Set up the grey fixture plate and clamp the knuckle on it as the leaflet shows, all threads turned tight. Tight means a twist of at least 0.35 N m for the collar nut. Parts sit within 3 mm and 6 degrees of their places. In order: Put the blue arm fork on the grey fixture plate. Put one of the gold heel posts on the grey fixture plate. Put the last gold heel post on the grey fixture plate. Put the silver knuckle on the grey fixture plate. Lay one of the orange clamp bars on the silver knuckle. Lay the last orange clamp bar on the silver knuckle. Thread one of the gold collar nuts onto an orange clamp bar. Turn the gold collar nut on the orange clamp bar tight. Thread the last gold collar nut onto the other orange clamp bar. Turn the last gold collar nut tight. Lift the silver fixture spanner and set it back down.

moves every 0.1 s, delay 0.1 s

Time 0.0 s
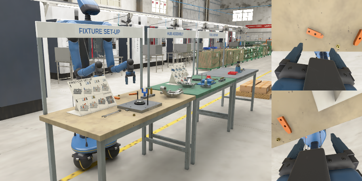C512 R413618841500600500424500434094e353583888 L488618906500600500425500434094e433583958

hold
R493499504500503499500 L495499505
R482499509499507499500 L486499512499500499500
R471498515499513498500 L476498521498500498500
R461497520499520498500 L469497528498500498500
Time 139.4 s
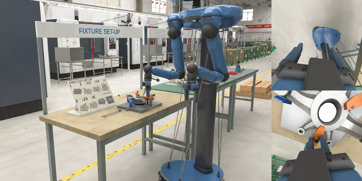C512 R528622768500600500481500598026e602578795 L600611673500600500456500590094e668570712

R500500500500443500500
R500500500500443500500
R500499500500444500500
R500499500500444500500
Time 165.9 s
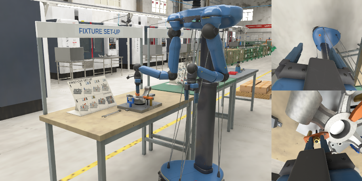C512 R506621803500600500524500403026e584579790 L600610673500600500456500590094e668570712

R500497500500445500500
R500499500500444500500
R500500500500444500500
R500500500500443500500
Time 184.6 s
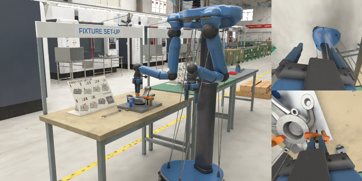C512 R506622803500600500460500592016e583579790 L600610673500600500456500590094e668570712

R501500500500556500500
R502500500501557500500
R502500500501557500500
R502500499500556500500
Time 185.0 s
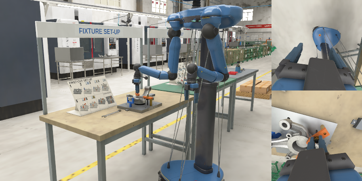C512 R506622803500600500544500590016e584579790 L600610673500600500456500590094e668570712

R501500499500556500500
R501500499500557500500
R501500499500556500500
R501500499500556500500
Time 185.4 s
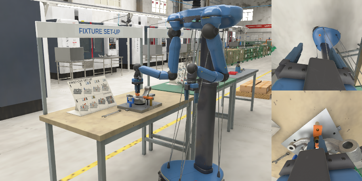C512 R506622803500600500597500524016e583579790 L600610673500600500456500590094e668570712

R501500499500556500500
R501500499500557500500
R500500499500557500500
R500500499500556500500
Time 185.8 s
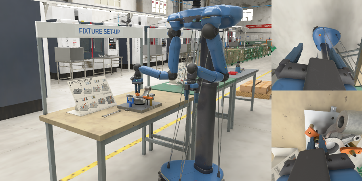C512 R507622803500600500581500441016e584579790 L600610673500600500456500590094e668570712

R500500499500556500500
R500500499500557500500
R500500499500550500500
R500500499500528500500
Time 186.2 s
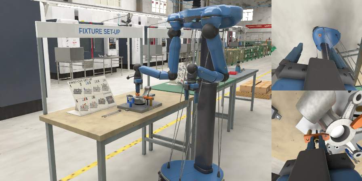C512 R507622803500600500511500401016e584579790 L600610673500600500456500590094e668570712

hold
hold
R499500499500500500510
hold
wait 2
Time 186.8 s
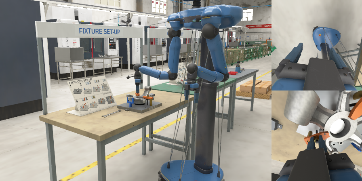C512 R507622803500600500503500400016e584579790 L601610673500600500456500590094e668570712

hold
R500500500
R501500501500499500500
R501499501500482500500
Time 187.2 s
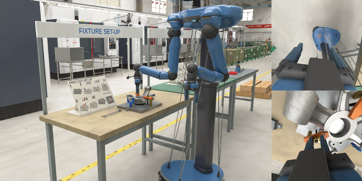C512 R506622803500600500504500400026e584579790 L600611673500600500456500590094e668570712

R500499500500459500500
R500500500500447500500
R500500500500444500500
R500500500500444500500
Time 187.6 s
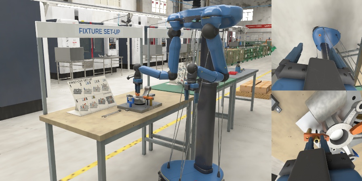C512 R507622803500600500562500421026e584579790 L600610673500600500456500590094e668570712

R500500500500443500500
R500500500500443500500
R500499500500444500500
R500499500500444500500
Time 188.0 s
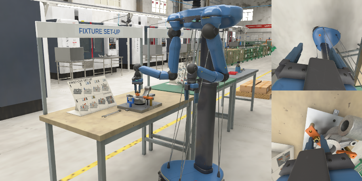C512 R506622803500600500600500497026e584579790 L600610673500600500456500590094e668570712

R500500500500444500500
R500500500500443500500
R500500500500443499500
R500500500500444499500
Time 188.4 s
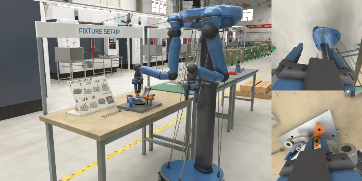C512 R506622803500600500566500575026e584579790 L600610673500600500456500590094e668570712

R500500500500444500500
R500500500500443500500
R500500500500443500500
R500499500500444500500
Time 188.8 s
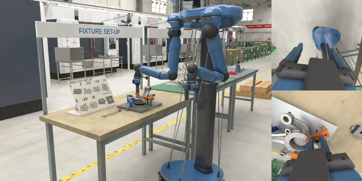C512 R506622803500600500486500599026e584579790 L600610673500600500456500590094e668570712

R500499500500444500500
R500500500500444500500
R500500500500443500500
R500500500500443500500
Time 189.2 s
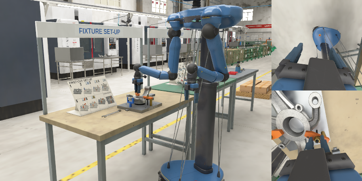C512 R506622803500600500421500562026e584579790 L600610673500600500456500590094e668570712

R500500500500444500500
R500500500500444500500
R500499500500444500500
R500499500500461500500
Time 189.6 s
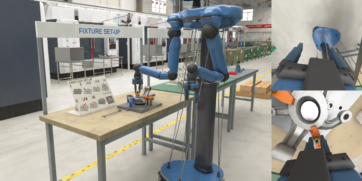C512 R506622803500600500405500469026e583579790 L600610673500600500456500590094e668570712

R500500500500484500500
hold
hold
R501500500500500500474
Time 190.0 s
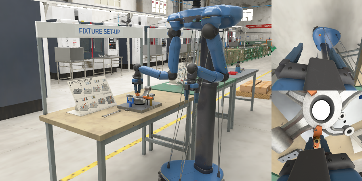C512 R506622803500600500415500447026e583579790 L600610673500600500456500590094e668570712

hold
hold
hold
hold
hold
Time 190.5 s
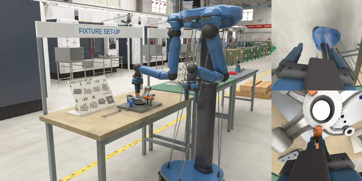C512 R507622803500600500416500446016e584579790 L600610673500600500456500590094e668570712

R500499500500501500500
R500499500501518500500
R500499500501541500500
R500499500500553500500
R500499501500556500500
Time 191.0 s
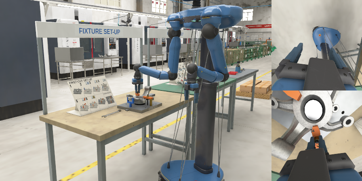C512 R506622803500600500400500496016e584579790 L600610673500600500456500590094e668570712

R500499501500556500500
R501499500500556500500
R501499500500557500500
R501499500500557500500
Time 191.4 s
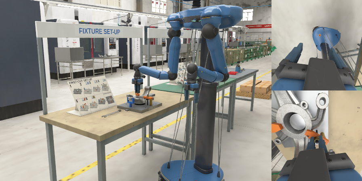C512 R506622803500600500433500574016e584579790 L600610673500600500456500590094e668570712

R501499500500556500500
R501499500500556500500
R501499500500557500500
R502499500500557500500
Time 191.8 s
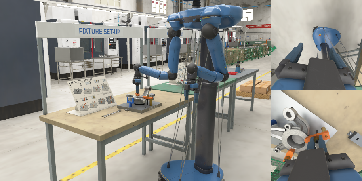C512 R506622803500600500513500599016e584579790 L600610673500600500456500590094e668570712

R502499499500556500500
R502499499500556500500
R501499499500556500500
R501499499500557500500
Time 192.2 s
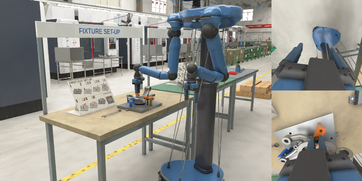C512 R506622803500600500584500554016e584579790 L600610673500600500456500590094e668570712

R501499499500557500500
R501499499500556500500
R501499499500540500500
R500499499500516500500
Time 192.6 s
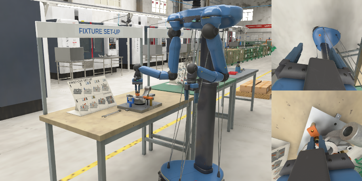C512 R506622803500600500598500481017e584579790 L600610673500600500456500590094e668570712

R500499499500504500500
hold
R500499499500502500500
R500499499500511500500
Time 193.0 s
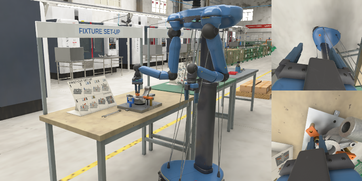C512 R506622803500600500598500478017e584579790 L600610673500600500456500590094e668570712

R500499499500523500500
R500499500500521500500
R501500500500510500500
hold
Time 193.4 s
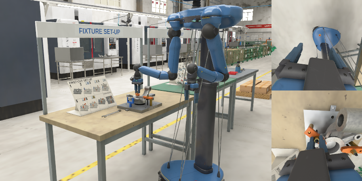C512 R506622803500600500590500456018e584579790 L600610673500600500456500590094e668570712

hold
R501500500500501500521
hold
hold
hold
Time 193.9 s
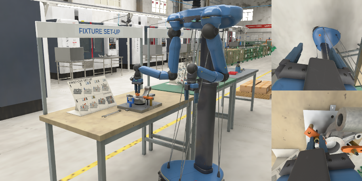C512 R506622803500600500589500455029e584579790 L600611673500600500456500590094e668570712

hold
hold
R499499500
R499497500
R500495500
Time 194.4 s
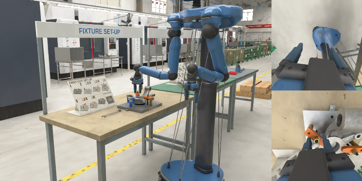C512 R506622803500600500589500455039e584579790 L600610673500600500456500590094e668570712

R501491500
R501488500
R500488500
R500490500
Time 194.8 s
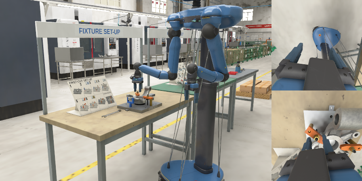C512 R507618803500600500589500455039e583579790 L600610673500600500456500590094e668570712

R500495500
hold
hold
R496489495500499503500
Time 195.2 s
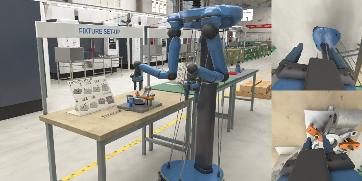C512 R507616803500600500589500455039e582579790 L600610673500600500456500590094e668570712

R491478487500498506500
R484477475500497507500
R478481465500496506500
R474486459500495504500
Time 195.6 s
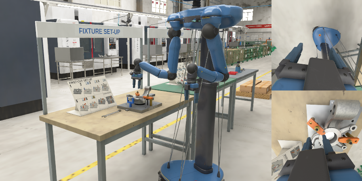C512 R501608795491600500590508458039e579579789 L601610673500600500456500590094e668570712

R474492457499495503500
R474496456499495500500
R475500456499494497500
R476504457499494495500
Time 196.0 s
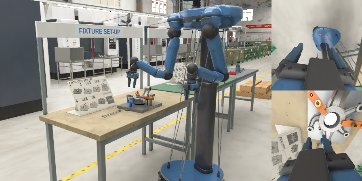C512 R490604775490599499593509465039e567577786 L600610673500600500456500590094e668570712

R477508458500494494500
R477514459501494494500
R478520461501494495500
R481528466500495498500
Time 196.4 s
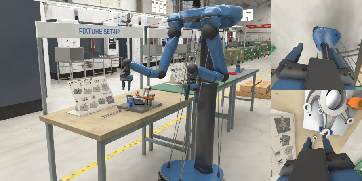C512 R481608759498600500596502473039e555573780 L600610673500600500456500590094e668570712

R483535472499495500500
R488540480499496500500
R493541487499497501500
R496535494499497501500
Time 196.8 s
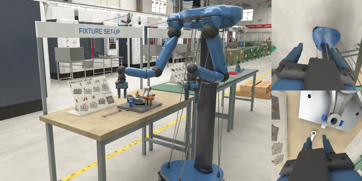C512 R473625745501600500598499481039e547568774 L600610673500600500456500590094e668570712

R499525499
R500513500
hold
hold
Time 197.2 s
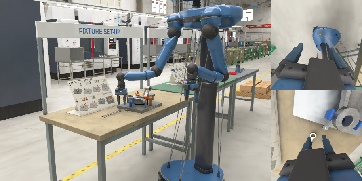C512 R472635744500600500598500483039e546568773 L600610673500600500456500590094e668570712

hold
hold
B503504497
B507511491
B513519484
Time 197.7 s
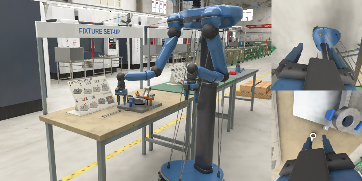C512 R472634744500600499598500482039e546568772 L600610672500600500456500590094e667570709

B518527478
B523534472
B526539467
B530544463
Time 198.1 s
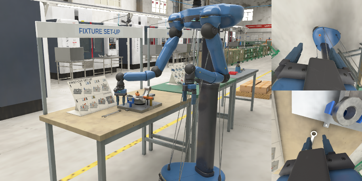C512 R470634740500600499597500474039e546568762 L592610659500600500463500593094e661570689

B533548459
B536551456
B538553454
B539554453
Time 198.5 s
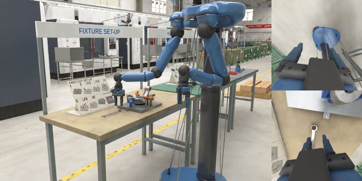C512 R465634735500600499593500462039e543568745 L576610638500600500476500597094e647570658

B539555453
L499500500 B537554455
R500500501 B536551457
B534548459
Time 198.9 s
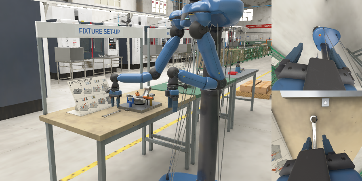C512 R459634728500600500586500449039e538568729 L554611617500600500490500599094e628570627

B530544462
B526538467
B522532472
B517526478
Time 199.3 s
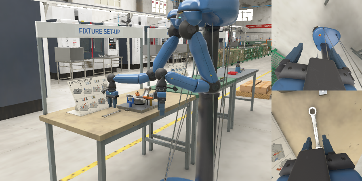C512 R454635725500600500580500440039e533568717 L536611604500600500501500600094e612570607

B512519484
B507511491
hold
hold
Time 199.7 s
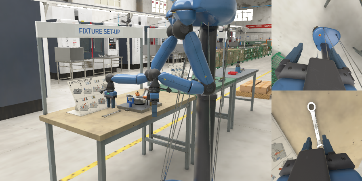C512 R452635724500600500577500437039e531568714 L528611599500600500505500600094e607570601

R502510500500499500500 B500500500
R502520498500498500500
R500523497
R499521497500499500500
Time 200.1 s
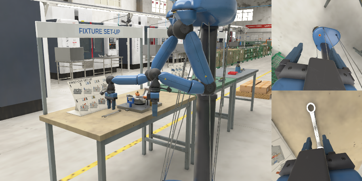C512 R453640724500600499578500438039e530568714 L529610600500600500505500600094e607570601

R500518499
R501514500
R501508501
hold
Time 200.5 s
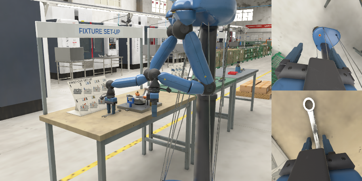C512 R452648723500600500579499439039e528567714 L529611599500600500505500600094e607570601

hold
hold
hold
hold
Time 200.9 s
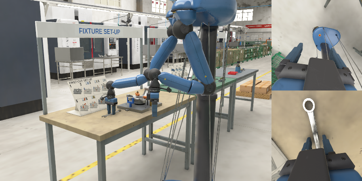C512 R453648724500600499579500438039e529567714 L529610600500600500505500600094e607570601

R500499500500500500461
hold
hold
R500500500
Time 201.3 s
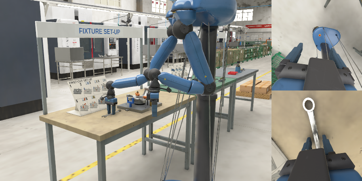C512 R452648723500600499579500438031e528567714 L529610600500600500505500600094e607570601

hold
hold
R500493501500499500500
R500480503500498500500
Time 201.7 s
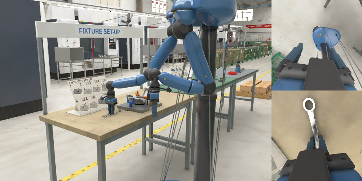C512 R453648723500600499579500439017e529567714 L529610600500600500505500600094e607570601

R500468510500495501500
R501461521500492500500
R501460530500490500500
R501464537500488500500
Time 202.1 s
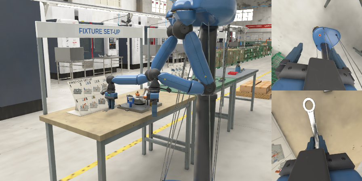C512 R452633730499600499584500446017e531568716 L529610600500600500505500600094e607570601

R503468542500486499500
R505471544500485499500
R507473544501485500500
R509475545501484500500
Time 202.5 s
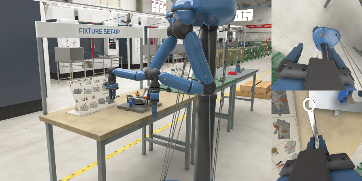C512 R454619749500600499594500466017e530566724 L529610600500600500505500600094e607570601

R511477545500483500500
R512478545500483500500
R513479546501483500500
R515481546501483500500
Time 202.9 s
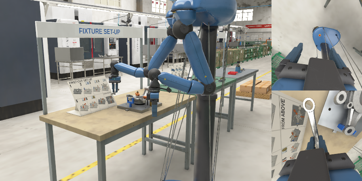C512 R459609769499600499600501492017e529563733 L529610600500600500505500600094e607570601

R517483547500482500500
R519485546500482499500
R521487546501483500500
R522489546501483500500
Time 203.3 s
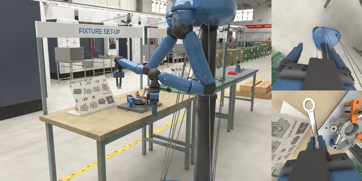C512 R467602790500600499598500519017e529559744 L529610600500600500505500600094e607570601

R524492545500484500500
R525496544500485500500
R527504542501485500500
R528513540501486500500
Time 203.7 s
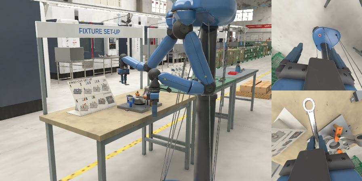C512 R478600810499600499591501542017e532555754 L529610600500600500505500600094e607570601

R525521534501488500500
R519530523500490500500
R511531513500493500500
R504525505501495500500
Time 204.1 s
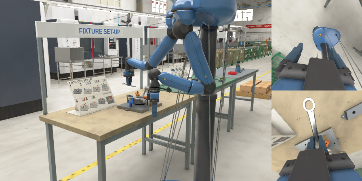C512 R488611823500600499582501558017e535552760 L529610600500600500505500600094e607570601

R501515500
R500506499
hold
hold
